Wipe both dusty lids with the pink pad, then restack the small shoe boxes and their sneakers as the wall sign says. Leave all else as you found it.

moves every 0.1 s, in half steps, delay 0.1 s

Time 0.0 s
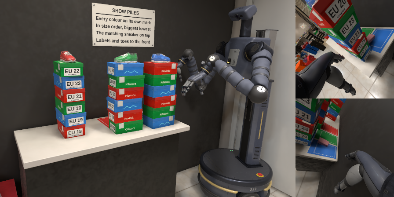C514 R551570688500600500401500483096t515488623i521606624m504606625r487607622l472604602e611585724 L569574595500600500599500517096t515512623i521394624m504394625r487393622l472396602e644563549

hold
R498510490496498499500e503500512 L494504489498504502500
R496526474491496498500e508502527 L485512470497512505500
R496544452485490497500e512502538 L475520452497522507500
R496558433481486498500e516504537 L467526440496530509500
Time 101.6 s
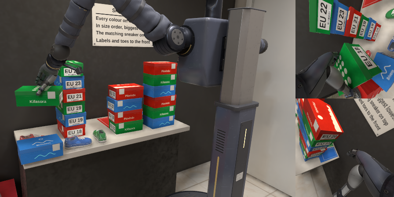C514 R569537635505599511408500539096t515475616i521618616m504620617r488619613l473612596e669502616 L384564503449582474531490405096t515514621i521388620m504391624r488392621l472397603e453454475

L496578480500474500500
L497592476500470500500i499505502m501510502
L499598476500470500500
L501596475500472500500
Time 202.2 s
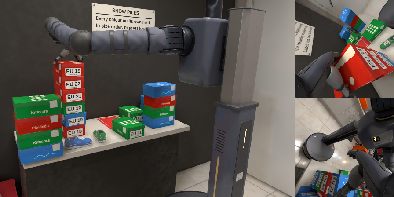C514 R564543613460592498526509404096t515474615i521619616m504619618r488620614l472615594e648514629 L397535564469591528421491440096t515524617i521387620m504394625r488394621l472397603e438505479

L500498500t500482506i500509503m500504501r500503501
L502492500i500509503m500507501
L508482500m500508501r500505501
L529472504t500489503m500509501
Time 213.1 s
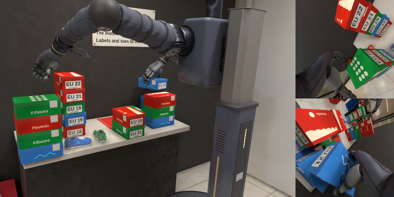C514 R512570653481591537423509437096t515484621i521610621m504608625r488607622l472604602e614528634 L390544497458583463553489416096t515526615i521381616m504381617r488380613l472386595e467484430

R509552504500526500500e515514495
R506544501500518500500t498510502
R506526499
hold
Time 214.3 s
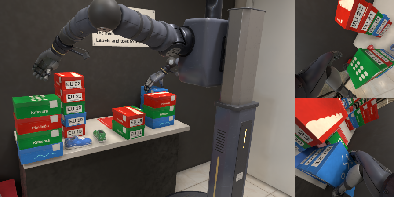C514 R514583654486591539415509448096t517481620i521613619m504610625r488609621l472603603e617532632 L390544497457583463553489416096t515526615i521381616m504381617r488380613l472386595e467484430

R502502500t499497498i500503497m500504497r500504498l500504497
Rt500493495i500509494m500510493r500510493l500509493
Rt501495496i500507496m500508494
Rt498497497i500503499
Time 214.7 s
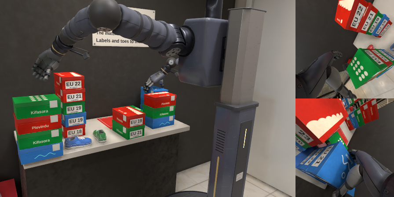C514 R515583654486591539415509448096t516475616i521621614m504618618r488618615l473608599e617532632 L390544497457583463553489416096t515526615i521381616m504381617r488380613l472386595e467484430

R500496498t499500499i500498502r499502498 L498504500500498500500
R501476496t499500500 L487526499500492500500
R502454491 L477548497500488500500
R508446470498498500500 L474556493500490502500
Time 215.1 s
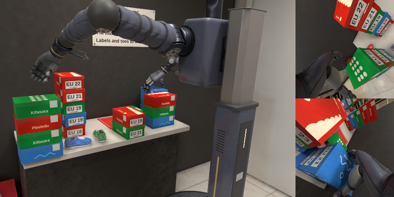C514 R515578653486591539415509448096t515475615i521619616m504619617r487620613l474610598e618530633 L388550496460583461557489419096t515526615i521381616m504381617r488380613l472386595e464486432

R514452442496496501500 L479552488500494502500
R521468418496496501500 L490530490
R526484402494494499500 L497508497
R529494396494492499500e528498496
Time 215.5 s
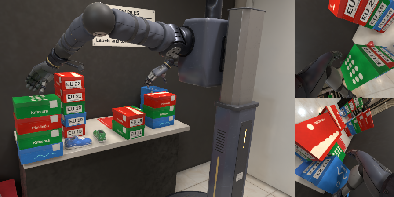C514 R519571636484592536417507445096t515475615i521619616m504619617r487620613l473610598e624529633 L385557494460582460559490420096t515526615i521381616m504381617r488380613l472386595e462488434

R529498396496492501500
R529498396496490501500
R531498395496490501500
R533498395498488502500
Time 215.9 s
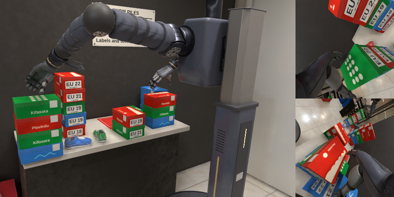C514 R526570613481593532421505439096t515475615i521619616m504619617r487620613l473610598e629530632 L384557495460582460559490420096t515526615i521381616m504381617r488380613l472386595e462488434

R533500397499488504500l499503497
R532514399501488504500
R528532404501490504500
R522556413502494502500
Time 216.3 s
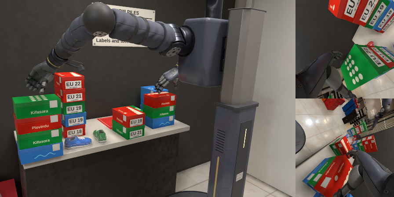C514 R532573590475592531427503432096t515475615i521619616m504620617r487620613l473610598e631536628 L385557495460582460559490420096t515526615i521381616m504381617r488380613l472386595e462488434

R515576425
R509588437
R505594446502500500500
R502598453503502497500
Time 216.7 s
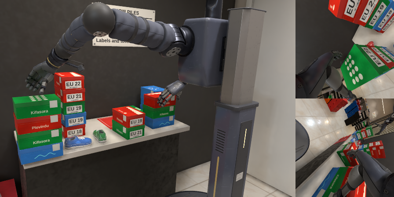C514 R535592575475591532427504432096t515475615i521619616m504620617r487620613l473610598e630550619 L385557495460582460559490420096t515526615i521381616m504381617r488380613l472386595e462487434

R501602457502504498500
R498602462502506498500
R499598465501506496500
R498580474
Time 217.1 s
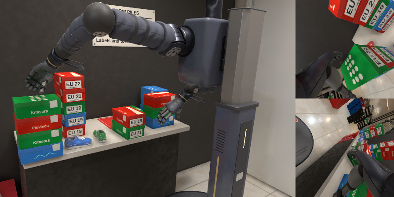C514 R535615567480592534425508435096t515475615i521619616m504620617r487620613l473610598e629562608 L385557495460582460559490420096t515526615i521381616m504381617r488380613l472386595e462487434

R498556482502502500500
R500530492502502500500
Rl499503497
hold
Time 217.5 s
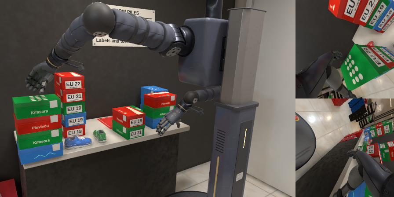C514 R535623564480591535424509436096t515475615i521619616m504620617r487620613l473611598e629566604 L385557495460582460559490420096t515526615i521381616m504381617r488380613l472386595e462487434

hold
hold
L500522500
L500544500t500497501i500505503m500504503r500503503l500504503
L500546500t500494503i500505504r500504503l500505504
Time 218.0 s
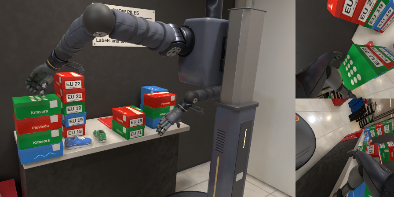C514 R535623564480591535424509436096t515475615i521619616m504620617r487620613l473611598e629566604 L385562495460582460559490420096t515525616i521382617m504381618r488381614l472387596e461489435

L500538498i500505503m500505503r500505503l499508506
L500526500i500506503m500505503r500506503l499508505
L502516500t501498501i500502501m500505503r500505503
L502510500t501502499m500505503r500504503
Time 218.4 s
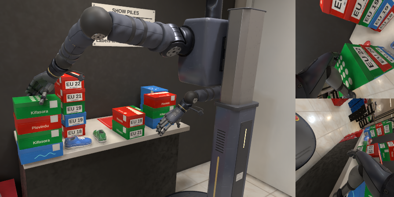C514 R535623564480591535424508436096t515475615i521619616m504620617r487620613l473611598e629565604 L385568495460582460559490420096t513521618i520387620m504388622r488388618l472398603e460490436

Lt502503499m500505503r500504503l500499500
Lm500505502r500505502
Rl499503497 Li501501500m500505501r500506501l501500500
Lm500505500r500505501l500504502
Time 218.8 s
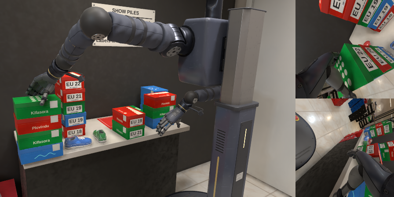C514 R535623564480591535424509436096t515475615i521619616m504620617r487620613l473611597e629566604 L385568495460582460559490420096t514524617i521387620m504393625r488394621l472398604e460490436

Lt501493503i500504502m500501500r500502501l500499499
Lt501486505i500507503m500502501
L502492500t501481506i500510504m500504501r500503501
L505480503500502500500m500507501
L513460514500506502500t500488503i499510503m500508501r500505501
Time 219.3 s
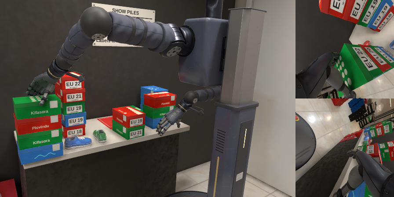C514 R535623564480591535424509436096t515475615i521619616m504620617r487620613l473611597e629566604 L385567495460582460559489420096t516517620i521388620m504392625r488393621l472397603e460489435

L524438526500510502500t497490502
L539422539500516500500t495490502i500509503m500508501r500506501
L547418545500520500500e519488484
R500500500 L550422551500524500500e514492489
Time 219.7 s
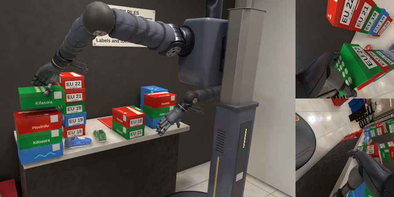C514 R535623564480591535424509436096t515475615i521619616m504620617r487620613l473611597e629565604 L392551503455582465549490413096t517517621i520390621m504393625r488394621l472397603e464486432

L551426555500524500500e507498494
Rl499503497 L551430559500522500500t494491501m501509501r500507502
L553434564500524500500
L552440569500524498500
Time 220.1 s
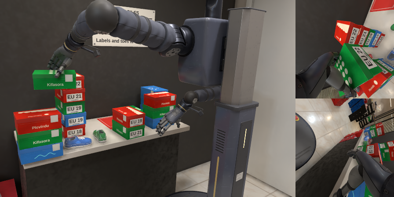C514 R534623564480591535424509436096t515475615i521619616m504620617r487620613l473611597e629565604 L404536516449582474532490406096t515517620i521390621m504393625r488394621l472397603e464486432

L550444573502522498500
L549452577502522500500
L550460581500522500500
L547470586500522500500
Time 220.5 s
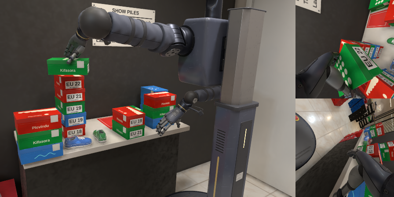C514 R534623564480591535424509436096t515475615i521619616m504620617r487620613l473611597e629565604 L413526531446582482517490402096t515516620i521390621m505393625r488394621l472397603e455493441

L546478590500522500500
L544488593500520500500
L544498593500520500500e455548598
L544506593500520500500t496492502r501507502e465538595
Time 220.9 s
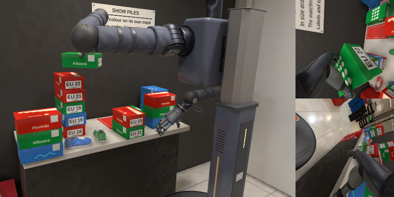C514 R534623564480591535424509436096t515475615i521619616m504620617r487620613l473612597e629565604 L423522552444583491501490401096t515516620i521390621m505393625r488394621l472397603e443505460

L544514593500520502500
Rl499503497 L544524591502520502500
L543532587502520500500
L546540582500522500500
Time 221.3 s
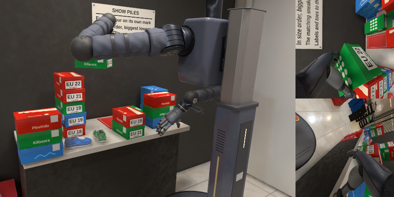C514 R534623564480591535424509436096t515475615i521619616m504620617r487620613l473612597e629565604 L433527573443582500486490402096t514518620i521391621m505393625r489394622l472397603e439513480

L546546580500522500500
L547550576500522500500
L548554570500522500500t497492502m499509502r500506502
L547560566502522500500
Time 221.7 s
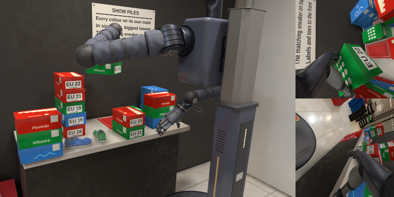C514 R534623564480591535424509436096t515475615i521619616m504620617r487620613l473612597e629565604 L444539593444582510468489406096t514518620i521391621m505393625r489394622l472397603e440521495

L548564563502524500500
L549568559502524500500
L549570555500524500500
L548570553500524500500
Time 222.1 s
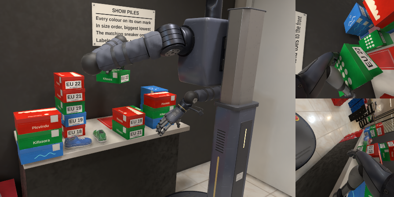C514 R534623564480591535424509436096t515475615i521619616m504620617r487620613l473612597e629565604 L454553605447583519453490412096t514518620i521391621m504393625r488394622l472397603e444530504

Rl499503497 L548572551502524500500
L549576549502524500500e521530532
L549576547500524500500
L548578545500524500500t498491501m500509501
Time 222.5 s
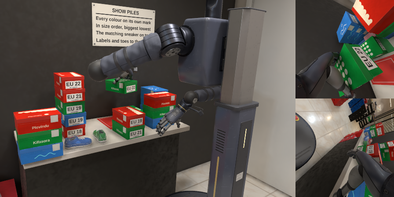C514 R534623564480591535424509436096t515475615i521619616m504620617r487620613l473612597e629565604 L465570617451582528438490422096t514518620i521391621m504393625r488394622l472397603e449537513

L548580543502524500500
L545580539502524500500
L542578534500522500500
L530564526500516500500
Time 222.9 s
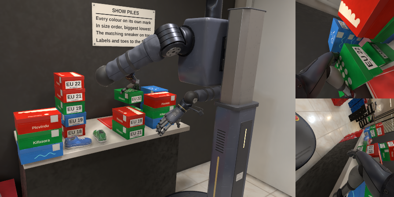C514 R534623564480591535424509436096t515475615i521619616m504620617r487620613l473612597e629565604 L475588627457582537425490435096t516517620i521391621m504394625r488394622l472397603e456543520

L520546516502510500500
L510524506
Rl499503497 L504504499500502500500
hold
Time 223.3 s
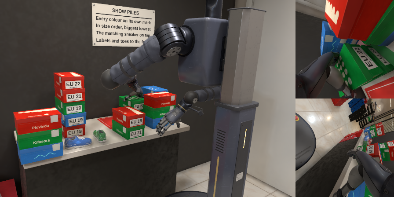C514 R534623564480591535424509436096t515475615i521619616m504620617r487620613l473612596e629565604 L479597630460582540421490440096t516517619i521391621m504394625r489394622l472397603e458546523

L500496500
L500500500
L500506498500502500500
L499514496500504500500t497494502i500505502m500507501r500504501l500500501
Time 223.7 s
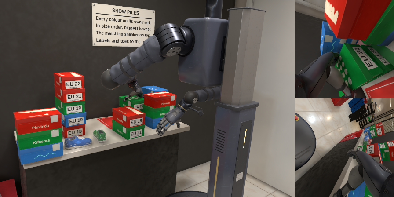C514 R534623564480591535424509436096t515475615i521619616m504620617r487620613l473612596e629565604 L479598630460582540420490441096t516517619i521391621m504394625r489394622l472397603e458546522

L499514496t499498501i500502501m500502501r500501500
L500510498t500501500i500499500m500499500r500499500l500500499
L500504500t497501499i500498499m500498499r500498499
L502504500t501502499i500497498m500497498r500497498l500498498
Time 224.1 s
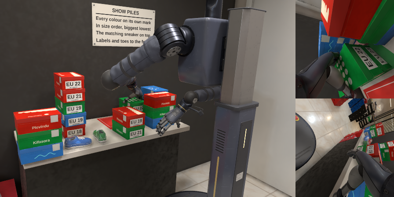C514 R535623564480591535424509436096t515475615i521619616m504620617r487620613l473612596e629565604 L479600630460582541419490442096t516520619i521388620m505392625r488393622l473399604e459546522

Lt500503498i500497497m500496497r500496497l499492495
Lt501505497i500493495m500489493r500493495l499486490
Lt501506496r500492495
Lt498502498i500497499r499492495
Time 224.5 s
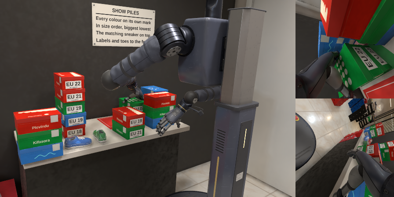C514 R535623564480591535424509436096t515475615i521619616m504620617r487620613l473612596e629565604 L479600630460582541419490442096t516526615i521382615m505382619r488386617l473390598e459547522

L500496500t499499500r499494497l499494495
L500476498
L502452498500498500500l499497497
L509428492498488498500l499497498
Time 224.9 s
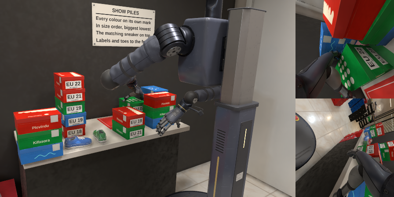C514 R534623564480591535424509436096t515475615i521619616m504620617r487620613l473612596e629565604 L479595630460582540420490441096t515525615i521382616m505380617r488380614l472386595e457545522

L515412486496478499500
L520414479493470497500t500501500
L522422477493466497500
L524428478493466495500
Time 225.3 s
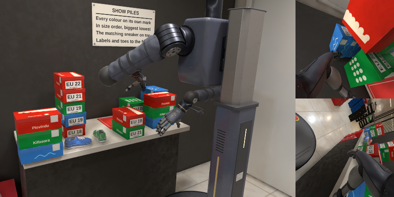C514 R535623564480591535424509436096t515475615i521619616m504620617r487620613l473612596e629565604 L483576625455585528433489426096t515525615i521382616m505380617r487380614l472384593e456541523

L524430478493464495500
L522430479492464493500
L520428479494466493500e503472534
L517422482494466493500
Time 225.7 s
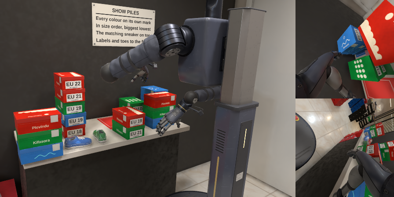C514 R535623564480591535424509436096t515475615i521619616m504620617r487620613l473612596e629565604 L488561620453588512455488412096t515526615i521382616m505380617r487380614l472384593e457537530

L513418485494466491500
L512414487494468489500
L512416489495468487500
L516438490497468488500
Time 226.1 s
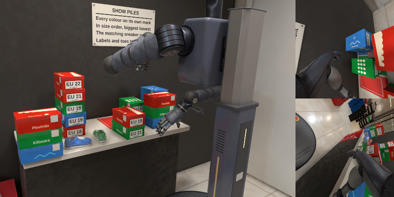C514 R535623564480591535424509436096t515475615i521619616m504620617r487620613l473612596e629565604 L491540616461592496481487403096t515526615i521382616m505380617r487380614l472384593e459529539

L521466491498466490500
L529496492500466492500e513488522
L535516490503466493500e507486515
L538534488503466495500e507488513
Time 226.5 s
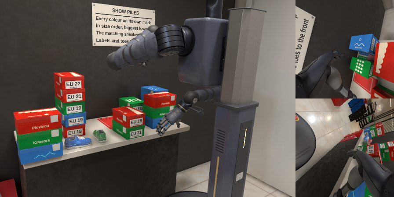C514 R535623564480591535424509436096t515475615i521619616m504620617r487620613l473612596e629565604 L498541613469594487506489401096t515526615i521382616m505380617r487380614l472384593e462526544

L542544487503466495500e509490514
L546552486503464495500e512490518
L548560488503464497500e514490519
L548564488503466497500e519488522
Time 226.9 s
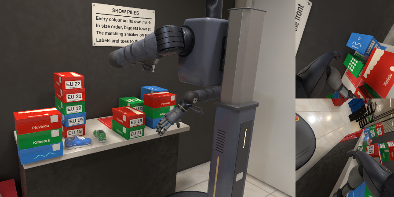C514 R535623564480591535424509436096t515475615i521619616m504620617r487620613l473612596e629565604 L507551610475595483529490405096t515526616i521382616m505380617r487380614l472384593e465524548

L548566486503466497500e522486526
L548570484503464497500e529486531
L546568486504466499500e536488533
L539556490504474499500e531486528
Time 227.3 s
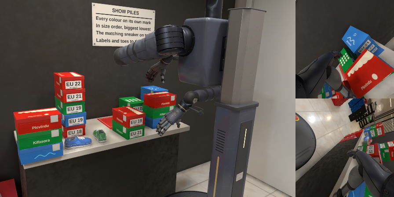C514 R535623564480591535424509436096t515475615i521619616m504620617r487620613l473612596e629565604 L518567607481596480553493416096t515526616i521382616m505380617r487380614l472384593e471521555

L527540492502480500500e525490521
L513520495e515498511
L503506497e505500503
hold
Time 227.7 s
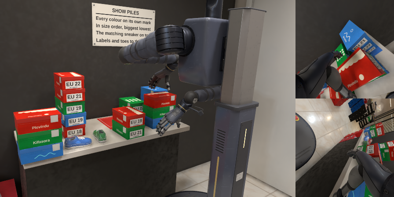C514 R535623564480591535424509436096t515475615i521619616m504620617r487620613l473612596e629565604 L522572606483596479560493421096t515526616i521382616m505380617r487380614l472384593e474520558

L500500500
L500504500
L500522500
L500540500t500498501i500503502m499505503r500505503l500504503
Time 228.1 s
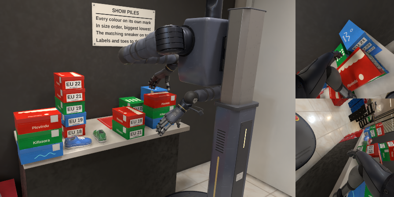C514 R535623564480591535424509436096t515475615i521619616m504620617r487620613l473612596e629565604 L522575606483596479560493420096t515526616i521382616m505380617r487380614l472384593e474521557

L500544500t500495503i500504503r500506504l500504504
L500538500t500495503i500504503m500505503r500506504l500504503
L500526500i500504503m500505503r500506503l500504503
L500516500t500498501i500505503m500505503r500506503l500505504
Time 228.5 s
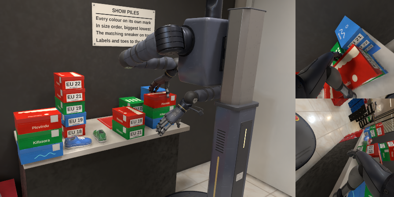C514 R535623564480591535424509436096t515475615i521619616m504620617r487620613l473612596e629565604 L522583606483596479560493420096t515521618i521386619m504386621r488387618l472389597e475525556

L500510500t500498501i500501500m500505503r500505503l500505504
Lt500502499m500505503r500504502l500505503
Lm500505502r500505501l500506504
L500500500i500499500m500505501r500505501
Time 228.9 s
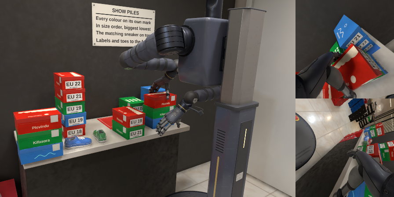C514 R535623564480591535424509436096t515475615i521619616m504620617r487620613l473612596e629565604 L522584606483596479560493420096t515522618i521387619m504393625r488394621l472396603e475526556

Lt500494502i500501500m500501500r500501501l500501500
Lt500487504i500504501m500502500
L502498500t500481506i500508503m500504501r500502501
L500490500i500507503m500508501r500505501
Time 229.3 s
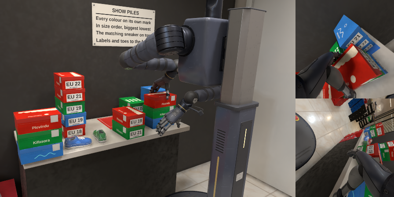C514 R535623564480591535424509436096t515475615i521619616m504620617r487620613l473612596e629565604 L522584606483596479560493420096t515515620i521388620m504392624r487392621l473399604e475526556

L494480501i500507503m500509501r500507502
L485462499502506500500e479470496
L475444497502516500500t497488502
L458426497500524500500
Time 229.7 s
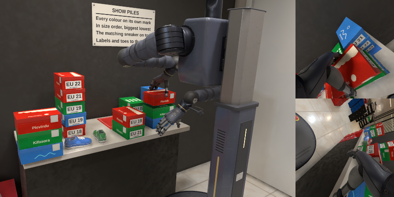C514 R535623564480591535424508436096t515475615i521619616m504620617r487620613l473612596e629565604 L519576606482596481555494417096t517514621i521389620m504392625r487393622l473400604e471520555

L446416495500530500500
L438416495500534500500
L434420496498534500500t495490502m501509502r501506501
L427426495500534500500e438448431
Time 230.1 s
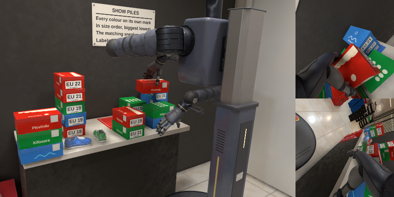C514 R534623564480591535424508436096t515475615i521619616m504620617r487620613l473612596e629565604 L505558605478596485533493406096t516514621i521389620m504392625r487393622l473400604e457509544

L423432496500536500500e438454419
L417440495500536500500e445466414
L409452495500534500500t496490502i500507502m501509501e452476412
L403468498500534500500e459488413
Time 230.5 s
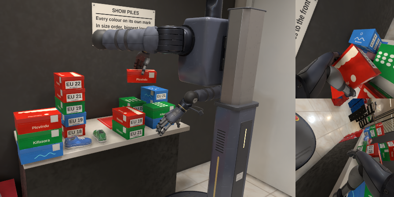C514 R535623564480591535424508436096t515475615i521619616m504620617r487620613l473612596e629565604 L484544604474596493503493400096t515515621i521390621m504392625r488393621l473399604e444500525

L400482499500532500500
L400502499500530500500
L402522501500530500500
L408540501500530502500
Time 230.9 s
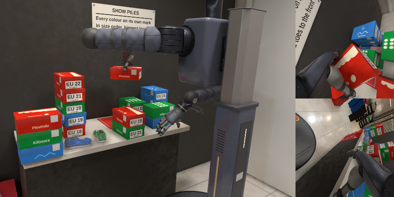C514 R534623564480591535424509436096t515475615i521619616m504620617r487620613l473612596e629565604 L464545605474597498482493402096t514515621i521390621m504392625r488393621l473399604e439502509

L417556504500530502500
L431572505500532500500t498491501m500510501r501507502
L446580505500532500500
L462588506500534502500e504534501
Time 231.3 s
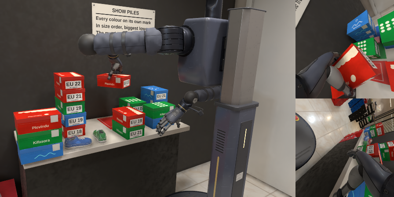C514 R534623564480591535424509436096t515475615i521619616m504620617r487620613l473612596e629565604 L448561606474597504460493409096t515514621i521390621m504393625r488393622l472399604e439510504

L475592507500534502500e507534513
L485594507500534502500
L493598508500534500500
L500598508502534500500
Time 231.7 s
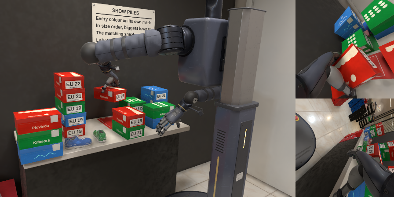C514 R534623564480591535424509436096t515475615i521619616m504620617r487620613l473612596e629565604 L445582608476597511437493422096t516514621i521390621m504393625r488393622l472399604e441519508

L504600507502534502500
L508598507500532502500
L511594506500528502500e531548538
L511576504500522502500e528536533
